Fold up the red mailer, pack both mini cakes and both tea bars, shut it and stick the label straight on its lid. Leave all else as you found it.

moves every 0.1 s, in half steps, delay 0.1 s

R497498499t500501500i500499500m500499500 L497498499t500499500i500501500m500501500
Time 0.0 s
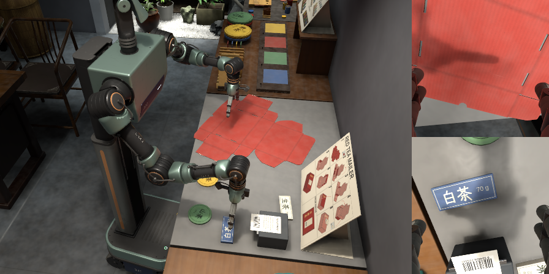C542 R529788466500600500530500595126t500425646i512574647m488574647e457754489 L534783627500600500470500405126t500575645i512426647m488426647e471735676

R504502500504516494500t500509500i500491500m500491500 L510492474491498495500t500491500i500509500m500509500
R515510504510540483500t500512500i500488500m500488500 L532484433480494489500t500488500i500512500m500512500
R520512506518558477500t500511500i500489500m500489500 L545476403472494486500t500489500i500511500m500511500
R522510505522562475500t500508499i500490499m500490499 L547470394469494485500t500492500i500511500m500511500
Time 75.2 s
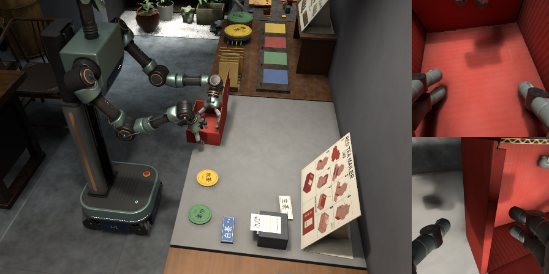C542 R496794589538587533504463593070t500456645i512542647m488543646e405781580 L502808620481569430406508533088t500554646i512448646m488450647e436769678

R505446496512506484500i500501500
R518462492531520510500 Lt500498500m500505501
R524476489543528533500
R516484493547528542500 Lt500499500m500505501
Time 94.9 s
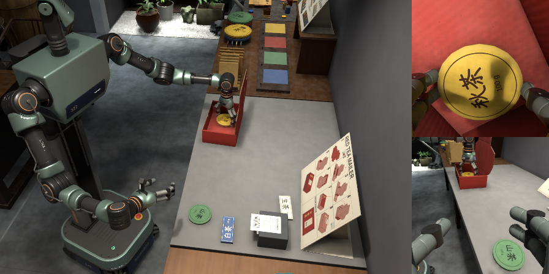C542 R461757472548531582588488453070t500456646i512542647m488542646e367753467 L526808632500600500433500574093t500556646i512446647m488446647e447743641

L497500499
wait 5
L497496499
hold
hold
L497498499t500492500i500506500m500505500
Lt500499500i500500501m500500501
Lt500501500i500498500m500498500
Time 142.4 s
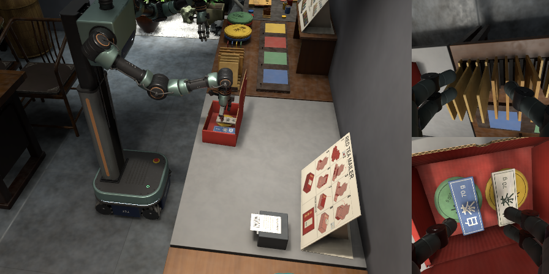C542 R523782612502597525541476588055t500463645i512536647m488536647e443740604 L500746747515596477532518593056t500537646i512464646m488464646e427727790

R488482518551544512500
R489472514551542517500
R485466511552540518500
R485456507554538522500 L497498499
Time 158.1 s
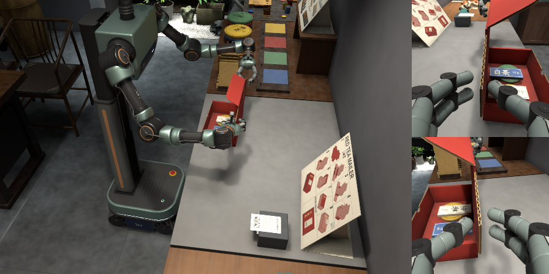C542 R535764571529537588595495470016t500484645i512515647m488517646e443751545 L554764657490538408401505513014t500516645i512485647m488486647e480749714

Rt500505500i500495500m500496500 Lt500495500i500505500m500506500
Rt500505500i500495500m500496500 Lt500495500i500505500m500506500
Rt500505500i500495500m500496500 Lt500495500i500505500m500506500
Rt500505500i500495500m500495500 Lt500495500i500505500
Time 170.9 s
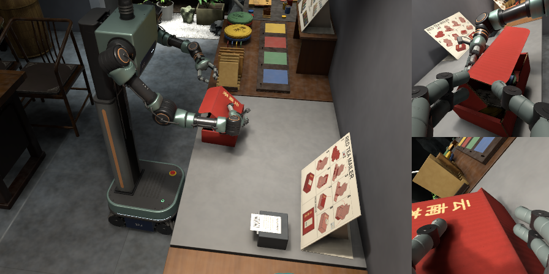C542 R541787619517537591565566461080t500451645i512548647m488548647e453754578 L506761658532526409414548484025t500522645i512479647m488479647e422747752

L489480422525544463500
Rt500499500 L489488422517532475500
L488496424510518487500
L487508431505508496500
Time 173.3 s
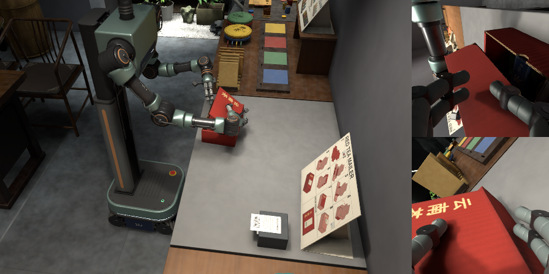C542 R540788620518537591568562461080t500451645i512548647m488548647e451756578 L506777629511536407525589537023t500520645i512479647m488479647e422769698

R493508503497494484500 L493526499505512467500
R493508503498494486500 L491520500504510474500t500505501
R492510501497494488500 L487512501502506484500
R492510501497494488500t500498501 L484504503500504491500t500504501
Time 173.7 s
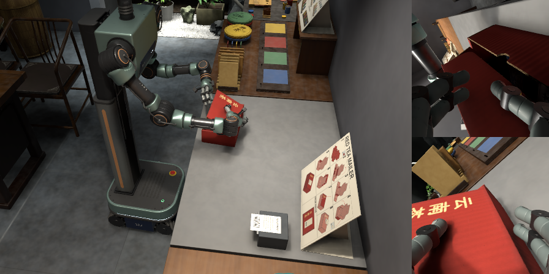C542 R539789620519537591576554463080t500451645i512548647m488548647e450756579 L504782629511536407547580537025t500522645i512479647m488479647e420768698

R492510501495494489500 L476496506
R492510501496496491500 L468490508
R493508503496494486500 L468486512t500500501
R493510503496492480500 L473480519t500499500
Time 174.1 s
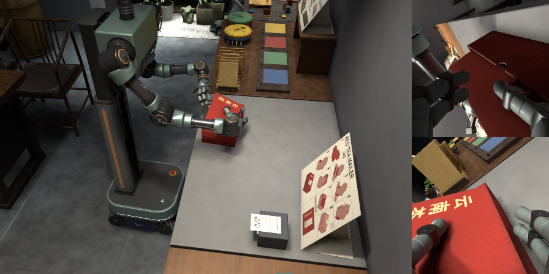C542 R539790620518537591580548464081t500451646i512548647m488548647e450756579 L499782630511536407549579537028t500525646i512479647m488479647e414768700

R494510505494490476500 L479476531t500497499
R494512505492488473500 L482472543
R495512504493490475500 L486466552
R495512504496492480500 L491462559
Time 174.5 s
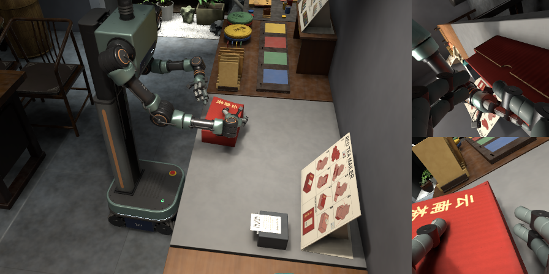C542 R538792621518537591589532469081t500451646i512548647m488548647e450756579 L495777637511536407549579537026t500523646i512479647m488479647e413765714

R496512502497494488500t500499499 L495472542
R498512501 L497488517
R497512499
R497514497
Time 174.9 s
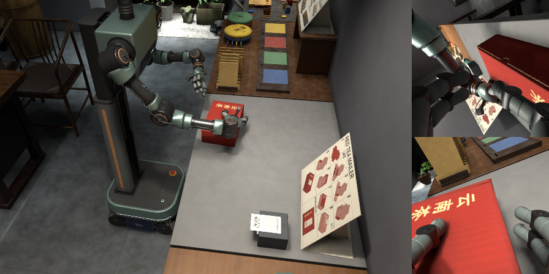C542 R538794622518537591592526471081t500450645i512548647m488548647e451756579 L494773644511536407549579536026t500522645i512479647m488479647e414762726

R496512500
Rt500501500
hold
Rt500501501
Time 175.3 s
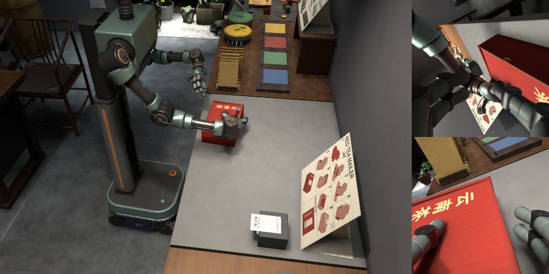C542 R538795622518537591592526472082t500450645i512548647m488548647e451756579 L494773644511536407549579536026t500522645i512479647m488479647e414762725

hold
Rt500502501
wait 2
L499500498
Rm500501499
Rt500502500
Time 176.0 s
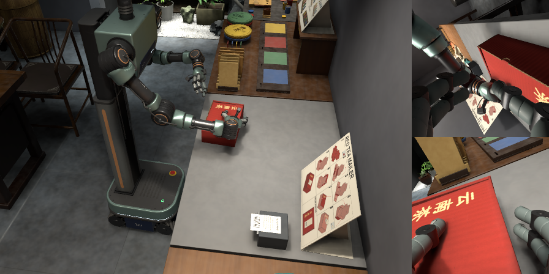C542 R538795622517537591592526472081t500450646i512548647m488548647e451755579 L494773644511536407549579536026t500522645i512479647m488479647e414763725

hold
R497496499t500497501i500505500m500506500 Lt500495500i500504500m500505500
R501470493t500496501m500506500
R501442488t500495500m500506500 Lt500499500i500501500m500501500
R497426479m500501500 Lt500495498i500505498m500505498
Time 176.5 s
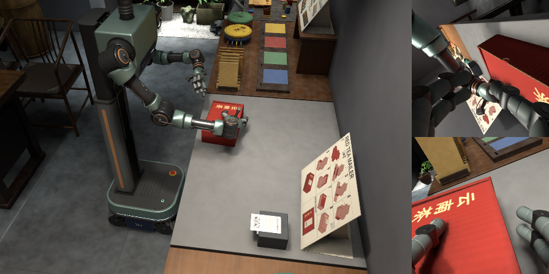C542 R539789621518538591592526471090t500447646i512552647m488554646e450756579 L495773644511536407549579536018t500518645i512482647m488483647e414763725

R491428469t500499499 Lt500498499i500502499m500502499
R487432456 Lt500493498i500506498m500506498
R487442456 Lt500489496i500508497m500509497
R492468473 Lt500488495i500510497m500510497
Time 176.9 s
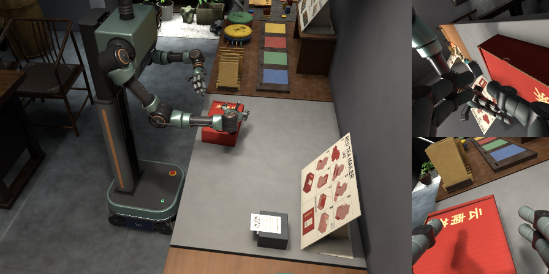C542 R537777614518538591592525471091t500446645i512553647m488554646e448757574 L494773644511536407549579536010t500514644i512486645m488487645e414763725

R497488493 Lt500505502i500496502m500495502
Lm500492503
R498498501
L498498501t500504502
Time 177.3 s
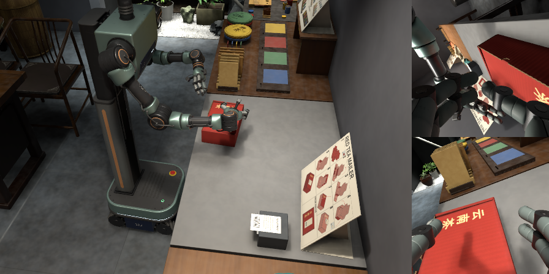C542 R537775612518538591592526471091t500446645i512553647m488554646e448757574 L494773644511536407549579536013t500516645i512485646m488485646e414763725

hold
R499500498
hold
hold
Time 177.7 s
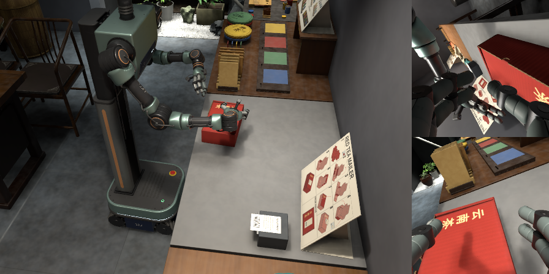C542 R537775612518537591592526471091t500446645i512553647m488554646e448757574 L495773644511536407549579536015t500517646i512484646m488484646e414762725

hold
B500499500
B500495500
B500489501
B500482501
B500476501
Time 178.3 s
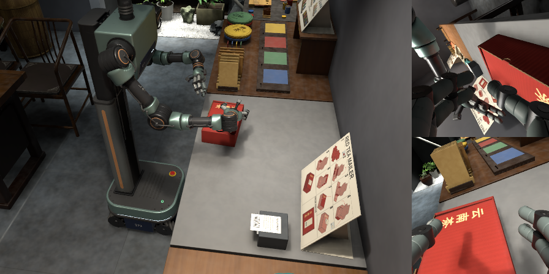C542 R537775610518538591592525471091t500446645i512553647m488554646e448757570 L494773642511536407549579536015t500517646i512484646m488484646e413762721

B500469501
B500463502
R498498496 B500457502
B500451502
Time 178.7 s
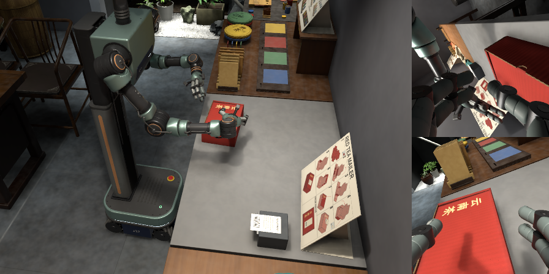C542 R534775597517538591592526472091t500446645i512553647m488554646e445757555 L491773629511536407549579536015t500517646i512484646m488484646e410763707

B500447503
B501442503
B501438503
B500434503
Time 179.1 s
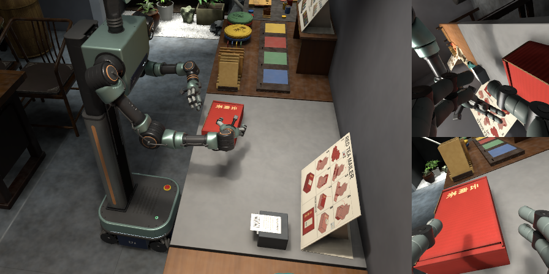C542 R530775575517538591593525472091t500446645i512553647m488554646e442757533 L487773607512536407548579537015t500517646i512484646m488484646e405762684

B500431503
B500426503
B501426504
B500425504
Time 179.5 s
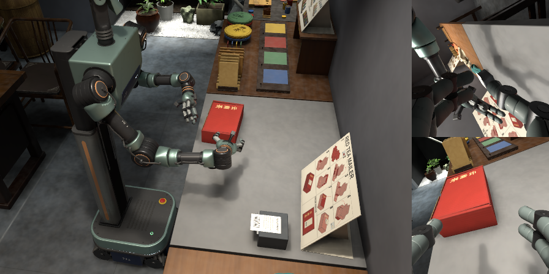C542 R525775548516537591593525473091t500446645i512553647m488554646e437757504 L482773579513536408548579537015t500517646i512484646m488484646e399762655

B500422504
B500422504
B501424504
B501425503
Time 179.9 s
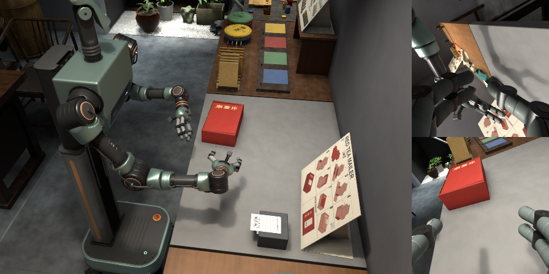C542 R520775514515537592593525475091t500446645i512553647m488554646e433757473 L476773545514536408548579538016t500517646i512484646m488484646e393762624

B500425503
B500427503
B500430504
B501433503
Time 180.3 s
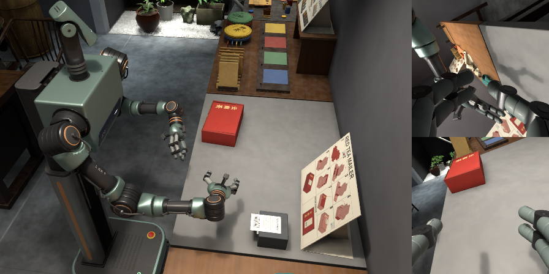C542 R516775489514537592593526475091t500446645i512553647m488554646e429757444 L472773519515536408547579538016t500517646i512484646m488484646e387762594

B500438503
B500442503
B500446503
B501452502
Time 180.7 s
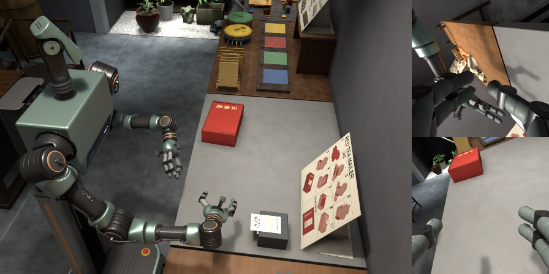C542 R512775465513537592594526476091t500446645i512553647m488554646e426757420 L468773495516536408547579539016t500517646i512484646m488484646e383763569

B500456502
B500462502
B500468502
B500475501
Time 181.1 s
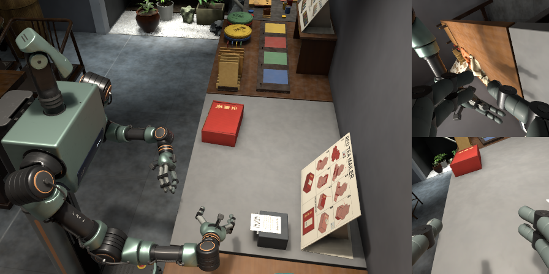C542 R510775448513537592594526477091t500446645i512553647m488554646e424757404 L466773478516536408547579539016t500517646i512484646m488484646e380762554

B500480501
B500488501
B500495500
hold
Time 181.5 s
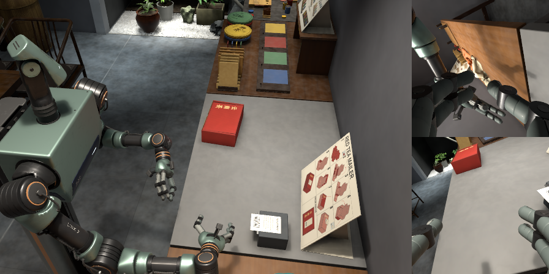C542 R509775441512537592594526477091t500446645i512553647m488554646e423757398 L465773471516536408547579540016t500517646i512484646m488484646e379762548

hold
hold
hold
hold
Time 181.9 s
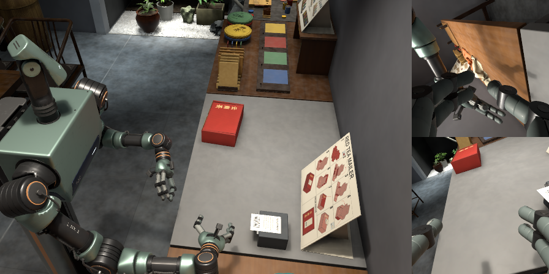C542 R509775442512538592594526477091t500446645i512553647m488554646e423757399 L465773472516536408547579539016t500517646i512484646m488484646e379762548

L550510500500480509500
L601520501497460517500
L629522499495450522500
L632520500491448524500
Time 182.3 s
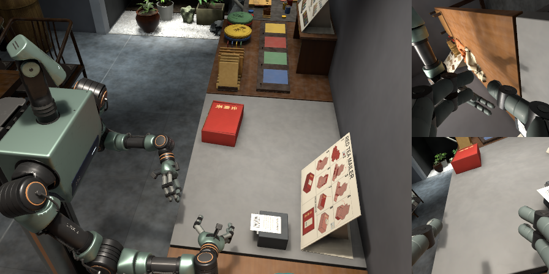C542 R509775442512538592594526477091t500446645i512553647m488554646e423757398 L482777472532536413529584546016t500517646i512484647m488484647e386766541

L631514499488446523500
L629508495486446522500
L631502490481446522500
L631496483477448523500
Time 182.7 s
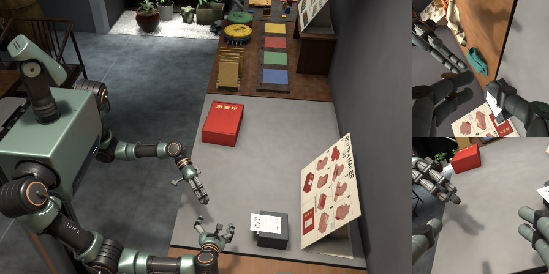C542 R509775442512538592594525477091t500446645i512553647m488554646e423757398 L506779472554535423502590543016t500517646i512484647m488484647e398769528

L628488473473448523500
L621480466471452519500
L573484476481470511500
L526488490
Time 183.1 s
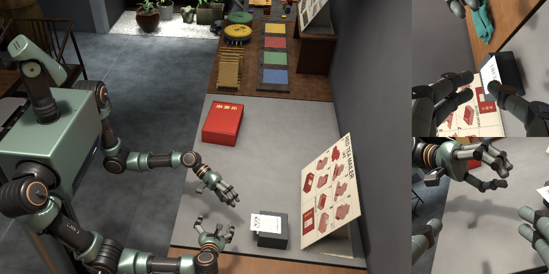C542 R509775442512538592594526477091t500446645i512553647m488554646e423757399 L532777467572531438477595522016t500517646i512484647m488484647e412767514

hold
hold
hold
L500500500
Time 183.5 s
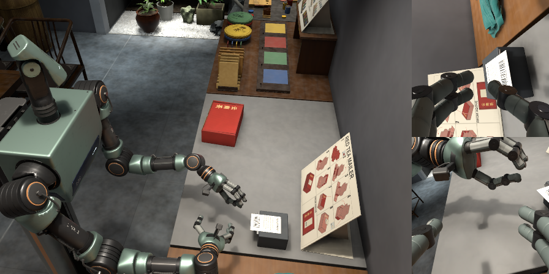C542 R509775442512538592594525477091t500446645i512553647m488554646e423757399 L533776467573531439476595520016t500517646i512484647m488484647e412767513

L502514499496498495500
L503536497490498487500
L501556497485498481500
L504558500484498479500
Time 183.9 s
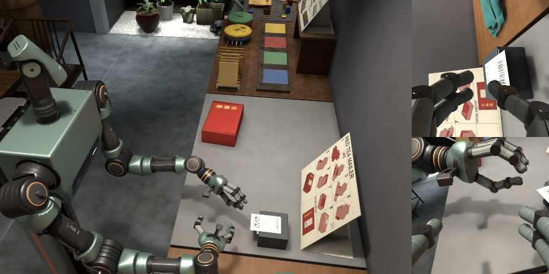C542 R509775442512537592594526477091t500446645i512553647m488554646e423757398 L534781466575524438482597515016t500517646i512484647m488484647e411768514

L508552499486498482500
L511544495486498484500
L513534494490498487500
L515524493492498488500
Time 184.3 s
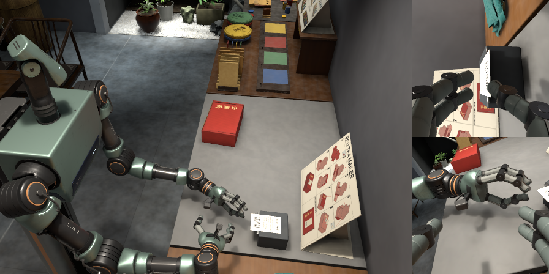C542 R509775442512538592594526477091t500446645i512553647m488554646e423757398 L536792465578508438494600505016t500517646i512484647m488484647e415767514

L517512488494500492500
L519504485496500495500
L524500480497500497500
L524500476
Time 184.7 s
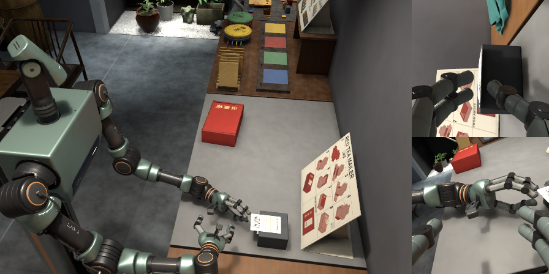C542 R509775442512538592594526477091t500446645i512553647m488554646e423757399 L540795463578502438499600501016t500517646i512484647m488484647e422765512

L528498474499500498500
L526498475
hold
L502498495
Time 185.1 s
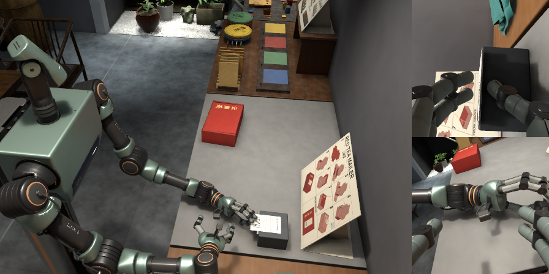C542 R509775442512537592594526477091t500446645i512553647m488554646e423757399 L546795458578500438500600500016t500517646i512484647m488484647e429762509

hold
hold
hold
Lt500498500i500501500m500501500
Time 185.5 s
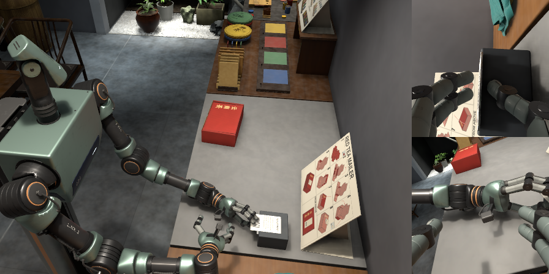C542 R509775442512537592594526477091t500446645i512553647m488554646e423757399 L546795458578500438500600500015t500517646i512484647m488484647e429762509

Lt500495500i500505500m500505500
Lt500495500
Lt500495500i500505500m500505500
Lt500495500i500505500m500505500
Lt500495500i500505500m500505500
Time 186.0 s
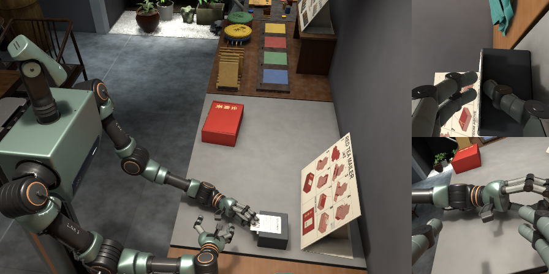C542 R509775442512537592594526477091t500446645i512553647m488554646e423757398 L546795458578500438500600500003t500510646i512490647m488490647e429762509

Lt500495500i500505500m500505500
R510496487496496480500 L498488501501500502500t500499500i500501500m500501500
R526492469490492454500 L496474502504500505500t500496498i500503498m500503498
R535488456486490438500 L495458502505500506500t500492496i500506497m500506497
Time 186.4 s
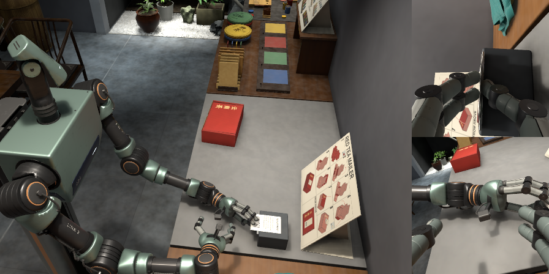C542 R513774438517538591598505480091t500446645i512553647m488554646e424756397 L546793458578504438497600502000t500510646i512492647m488494646e427762509

R536488453483488433500 L491448504509500509500t500490494i500508496m500507496
R533486457483490437500 L486434508509502509500t500486493m500505498
R528484459483490442500 L477436517509500511500t500489495i500507497m500506498
R528488459483492446500 L471440524509500511500t500490496
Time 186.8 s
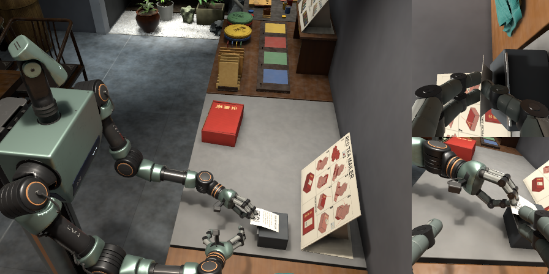C542 R519772430526539588593466488091t500446645i512553647m488554646e426754391 L543782460578512438491599508000t500508645i512495645m488495645e420765509

R531486458480490445500 L465430529511500515500m500507497
R532486455479490444500 L463424534514500516500
R533482452476490441500 L480422529511504506500
R534480448473490440500 L502428519507510497500
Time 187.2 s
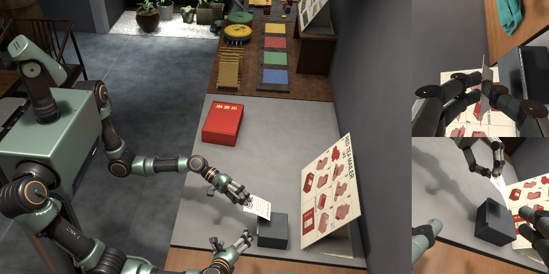C542 R527770420535539585572431502091t500446645i512553647m488554646e428751386 L537768466576523439483597516000t500508646i512495645m488496645e415767512

R531480447471490441500 L510454509502510495500
R532478444469490440500 L506480504
R531476442466490439500
R528476444468492442500
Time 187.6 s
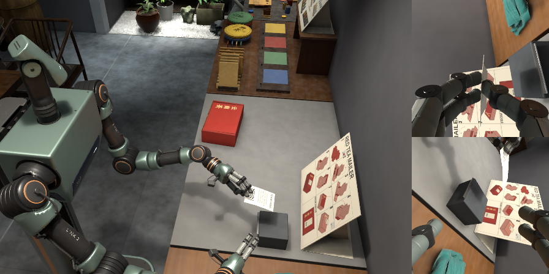C542 R535766408546539580535410524091t500446645i512553647m488554646e430748381 L539762466573523436486597518000t500508646i512495645m488496645e419766514

R517482464478494461500
Lt500491496m500508496
hold
hold
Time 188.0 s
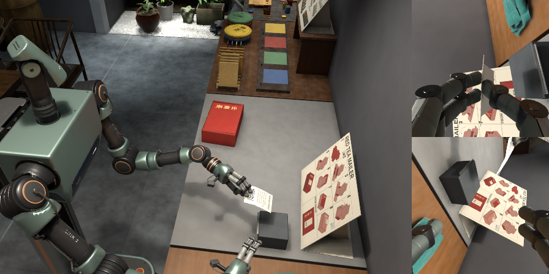C542 R537764404551538577519408533091t500446645i512553647m488554646e430747379 L539762466573522436486597518000t500508646i512495645m488496645e418766514

hold
hold
L496498502
R497496503 L497496503
hold
